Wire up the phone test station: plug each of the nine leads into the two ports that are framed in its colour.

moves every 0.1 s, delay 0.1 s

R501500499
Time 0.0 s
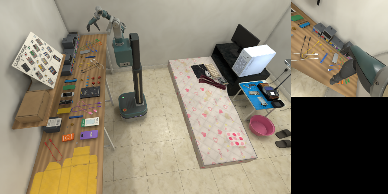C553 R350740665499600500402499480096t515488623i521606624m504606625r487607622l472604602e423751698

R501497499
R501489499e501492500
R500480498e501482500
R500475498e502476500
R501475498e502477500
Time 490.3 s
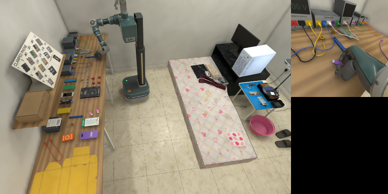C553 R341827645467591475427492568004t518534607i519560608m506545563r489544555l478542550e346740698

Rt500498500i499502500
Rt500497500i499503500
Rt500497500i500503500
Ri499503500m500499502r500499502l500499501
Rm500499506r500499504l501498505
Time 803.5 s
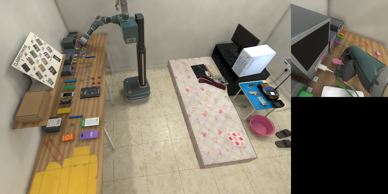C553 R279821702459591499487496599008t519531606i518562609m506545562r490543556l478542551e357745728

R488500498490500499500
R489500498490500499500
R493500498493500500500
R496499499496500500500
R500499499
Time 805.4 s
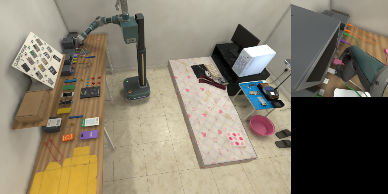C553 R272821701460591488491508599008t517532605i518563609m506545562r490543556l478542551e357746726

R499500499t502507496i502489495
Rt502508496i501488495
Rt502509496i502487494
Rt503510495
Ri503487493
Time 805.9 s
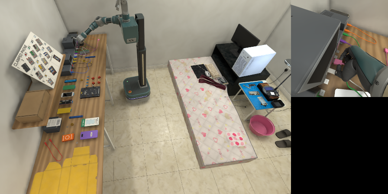C553 R272821701460591488491508599007t517532606i518563609m506545562r490543556l478542551e357746726

hold
hold
hold
hold
R501499499500499500500
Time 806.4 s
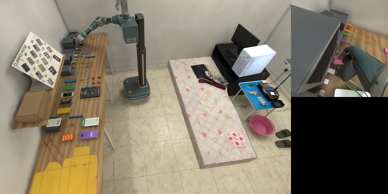C553 R272821701460591489491508599007t518532606i519562609m506545562r490543556l478542551e357746726

R504499499500498500500
R506499499500498500500
R507499500501498500500t501508496i500489495
Rt501505498i500492497
R503499500500499500500t500504498i500494497
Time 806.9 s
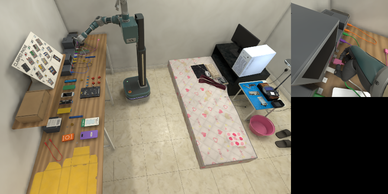C553 R274821701460591488488508599008t520531606i518562609m506545562r490543556l478542551e357745728

hold
hold
hold
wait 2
R500497499502498502500
R498496499503497503500
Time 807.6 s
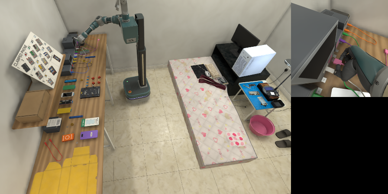C553 R274821701460591488486507599008t520531606i518562609m506545562r490543556l478542551e358745729

R499496499502497502500
R500498499
hold
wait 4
R500499499
R498499499
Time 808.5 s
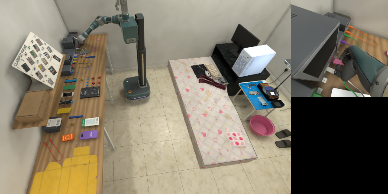C553 R273820701459590488484506598008t520531606i518562609m506545562r490543556l478542551e358745729

R497498498500501500500
R497498498
hold
Rt500505497i501493497
Rt500506496i501491496
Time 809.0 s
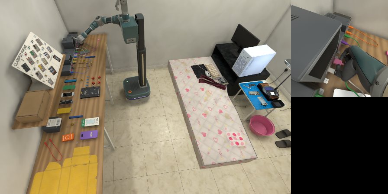C553 R272820701459590489485506599008t519531606i518562608m506545562r490543556l478542551e357745727

Rt500507496i502490496
Rt500509495i502489495
Rt501510495i503487494
hold
Ri502487494
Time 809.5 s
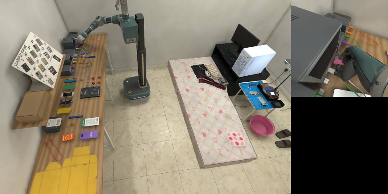C553 R272820701459590489485505599008t519532606i519562609m506545562r490543556l478542551e357745727

hold
hold
hold
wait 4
Rt501517490i504481489m500499501l501499501
R499499499500501500500t503526483i506474481r500500501
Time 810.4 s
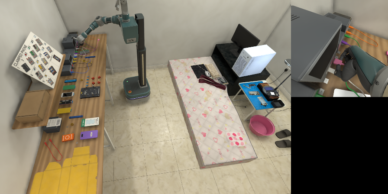C553 R272820701459590489485505599007t519532606i518562609m506545563r490543556l478542551e357745727

R496499498500504500500t503526482i507473480
R493500497500506501500t503528481i507472479r499500500
R494499497500505501500l500501500
R496499497m500501499r500500499
hold
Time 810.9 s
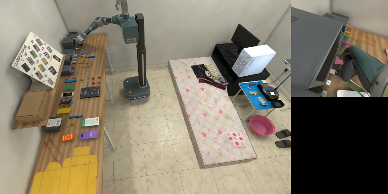C553 R270820701458590492491505599006t516534605i517563609m506545563r490543556l478542551e356746723

hold
hold
Rt506525483i507470478
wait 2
R496499497500501500500
R495499496500502500500
R495499496500502500500
R495499496
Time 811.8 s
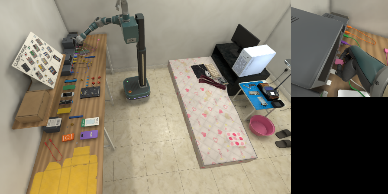C553 R270820701458590493493505600006t516534605i517563609m506545562r490543556l478542551e355746722

hold
hold
hold
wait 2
R493498496500501500500
R490498495500503500500
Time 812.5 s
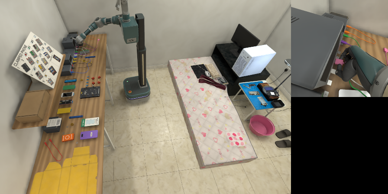C553 R269821700458591494495505600006t516534605i517563609m506545562r490543556l478542551e355746721

hold
Rt505525484i507470477
hold
hold
hold
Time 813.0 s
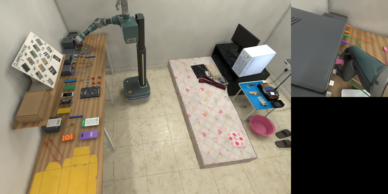C553 R269821700458591495497505600005t515535604i517564609m506545562r490543556l478542551e354747718

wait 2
R497498497t503513494i503482491
R499498498t501500500i500499500
R501499499t500499500i500501500
R502499499t500498500i500502500
Rt500497501i500502500
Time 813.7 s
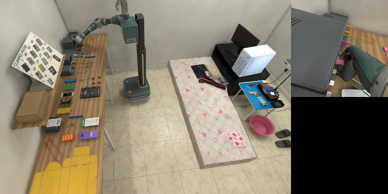C553 R268821700458590494496505600008t514534604i517566610m506545562r490543556l478542551e354747719

Rt500496501i500502499
Rt500496501
hold
Rt500495501i500503500m500500501r500500501l500500501
R502497499502500501500t501493501i500502499m500499505r500499502l501498503
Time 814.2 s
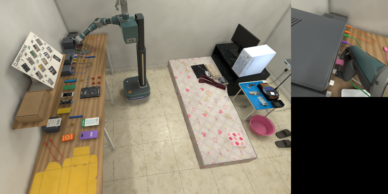C553 R269820700458590494496505600013t515530605i517568609m506545563r490543556l478542551e355746720

R504493500505500501500t502493501i500501499m500498507r500498506l501497504
R508485500507500500500t503494501m500498507r500499504l500499504
R514479502508501500500t502499501m500499508r500499507l500499506
R522476507507505500500t501503500i501497499m500500504l500500504
R528476512506510500500t500502501i500499500m500501503r500499504l501499503
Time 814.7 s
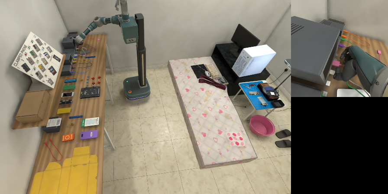C553 R274813701457590505499494600018t517523606i517569608m506543573r490541565l478539559e355743723

R532479518504517499500t499502499i500497499
R534485523501523499500t500506498i501494498m500500498r500500498l501500498
R535491527500529499500t500501500i500501500m500500501r499500500l500501500
R535496531500533499500m500500501r500500501l500500501
R535499532500535499500i499504501r500500501l500500501e503500507
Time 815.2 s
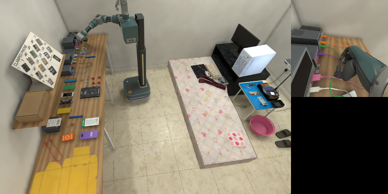C553 R291806714464590524539491592014t517527606i518567607m506544574r490540566l479539559e357741729

R535500533500536499500e503493508
R535499532500535499500e501486508
R535499532500535499500e503483510
R534501532500536500500e503486510
R533504532499536500500e504489511
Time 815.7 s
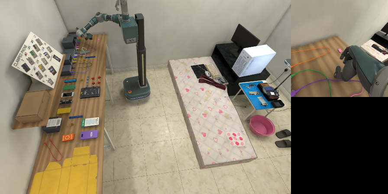C553 R309806731484590541584491553016t517526606i517568607m506544574r490540566l479539559e359735735

R531511530499535500500e505498511
R529516528499533500500e507506512
R525521524500528500500
R521521520500523499500
R516517514500515500500
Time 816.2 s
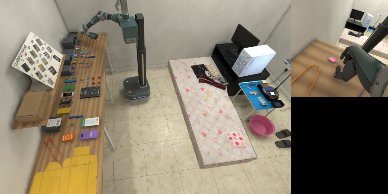C553 R323815745506590543600491503016t517526606i517568607m506544574r490540566l479539559e363737741

R511512509499509500500
R507505504
R503501501500501500500
hold
R501499499
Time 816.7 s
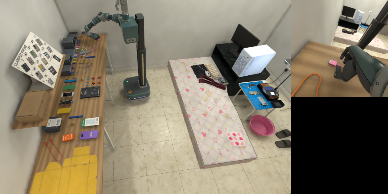C553 R326818747510590542600492495016t517526606i517568607m506544574r490540566l479539559e364739743

hold
R502499499
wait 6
R504504503
R506509506500501500500
R508515509
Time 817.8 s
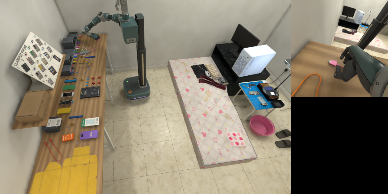C553 R328821749510590542599491495016t517526606i517568607m506544574r490540566l479539559e364740743

R507518509500501500500
R505517506
R503514502
R502509500
R501505499
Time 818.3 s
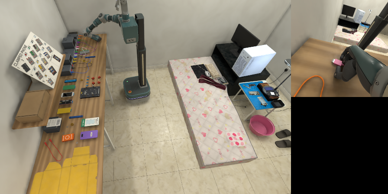C553 R329827751511590542599491494015t518526606i517568607m506544574r490540566l479539559e365744742

hold
hold
Rt499504501i501495500
hold
hold
Ri500495500
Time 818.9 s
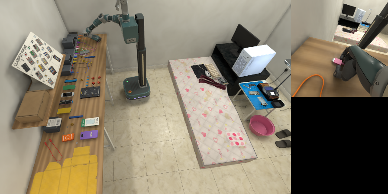C553 R328828751510590542599492494010t519529605i518564607m506544574r490540566l479539559e364744742

hold
Rt498500501i499500500
Rt499502500i501497498m500500499r500500499l500500499
Rt499506498i501494496m500500497r500500497l500500497
R503502500t500509497i502490495l501500497
Rm500500497r500500497
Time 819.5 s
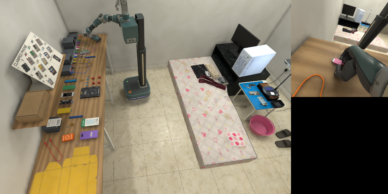C553 R328828751510590542599492494007t519531605i518562607m506544572r490540564l478539558e364744742

Rt499509497i502489495m500500497r500500497l501501498
Rm500500497l501500498
Rm500500497r500500497l500500498
Rm500500497r500500497l500500498
hold
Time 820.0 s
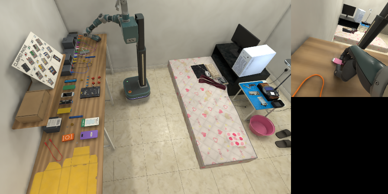C553 R329828751510590542599492494007t519531605i518562607m506544568r490540560l479540554e364744742

R503501500t499510496m500500497r500501498l500501498
R503499500
R502494500i502488495m500500497r500501498l500501498
R501486499
R498478497500497500500t500508496i502490495m500501498r499501499l500501499
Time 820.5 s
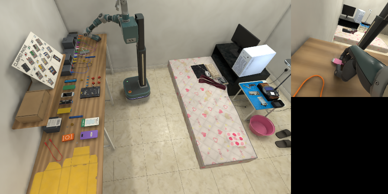C553 R329826751510590542599491494007t519531606i518562608m506544563r490541557l478541551e365743743

R495474495500491500500t499505498i501493497
R490475493500484500500t499503498i501494497r499502499
R485478490500477500500
R481483487500471500500
R479486485500468500500
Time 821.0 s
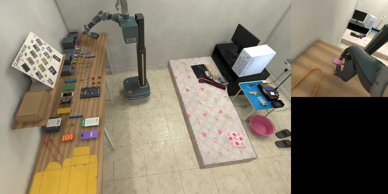C553 R322815748497591542596491525008t518531606i518562608m506545562r490543556l478542551e364735744

R479489485500466500500
R478492484500465500500
R479496482500465500500e496489495
R479499480500466500500
R480500479500466500500
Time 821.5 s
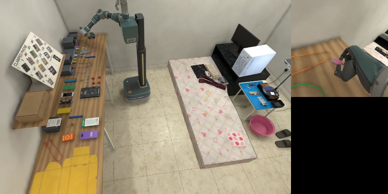C553 R309812739475591533564491576008t518531606i518562608m506545562r490543556l478542551e362730742

R480501479500465500500
R479501480500465501500t500504498
R479502480500466501500
R476504481500469500500t500505497i501493496
R471508482500473500500t501507497i502491496
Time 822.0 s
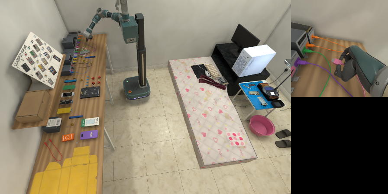C553 R296813728462592513510491599008t518531606i518562608m506545562r490543556l478542551e363728743

R467511484499479501500t501508496i502490495
R466513486499486501500t500509495
R470512489500492501500t500510495i502488494
R477510492
R487506495
